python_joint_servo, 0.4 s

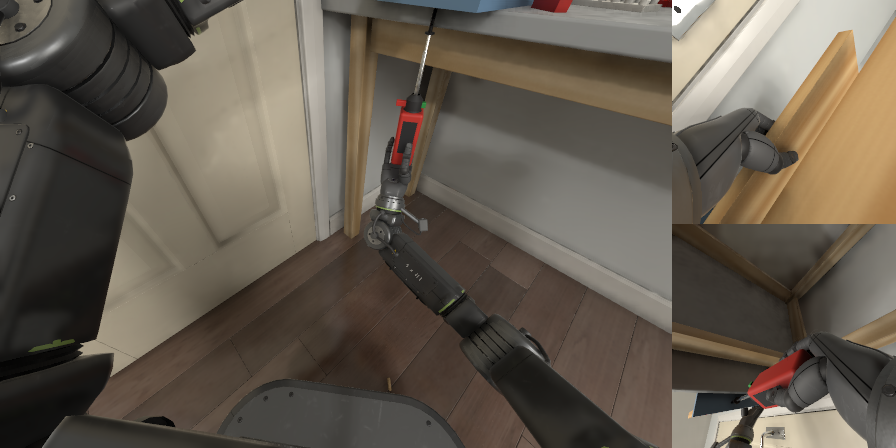R joints 39 10 -49 77 -111 -62 -66, 597 -82 555, 2 1 100, 98 -19 -1, 36, tips 13 18 104, 17 67 106, 2 66 107, -12 65 103, -23 58 92. L joints 120 13 -91 61 29 -34 149, 702 -35 890, 61 -79 0, -74 -57 -34, 12, tips 17 -35 104, 19 -62 108, 4 -57 108, -10 -51 103, -23 -70 92. Torso joints 131. Base. Camera 132 10 801, 68 8 -73, 12 -99 0
right.servo_j([0.688, 0.181, -0.861, 1.352, -1.935, -1.090, -1.152])
right.gripper.move(0.036)
right.move_thumb(0.013, 0.018, 0.104)
right.move_index(0.017, 0.067, 0.106)
right.move_middle(0.002, 0.066, 0.107)
right.move_ring(-0.012, 0.065, 0.103)
right.move_little(-0.023, 0.058, 0.092)
left.servo_j([2.093, 0.224, -1.589, 1.070, 0.505, -0.597, 2.597])
left.gripper.move(0.012)
left.move_thumb(0.017, -0.035, 0.104)
left.move_index(0.019, -0.062, 0.108)
left.move_middle(0.004, -0.057, 0.108)
left.move_ring(-0.010, -0.051, 0.103)
left.move_little(-0.023, -0.070, 0.092)
torso.move(0.131)
base.move(0.000, 0.000, 0.000)

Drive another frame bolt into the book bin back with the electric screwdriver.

right.servo_j([0.689, 0.183, -0.857, 1.362, -1.930, -1.084, -1.160])
right.gripper.move(0.021)
right.move_thumb(0.014, 0.054, 0.088)
right.move_index(0.018, 0.056, 0.105)
right.move_middle(0.003, 0.056, 0.105)
right.move_ring(-0.010, 0.051, 0.100)
left.servo_j([2.091, 0.227, -1.589, 1.074, 0.512, -0.596, 2.597])
left.gripper.move(0.000)
left.move_thumb(0.020, -0.065, 0.086)
left.move_index(0.018, -0.047, 0.105)
left.move_middle(0.004, -0.042, 0.102)
left.move_ring(-0.010, -0.045, 0.101)
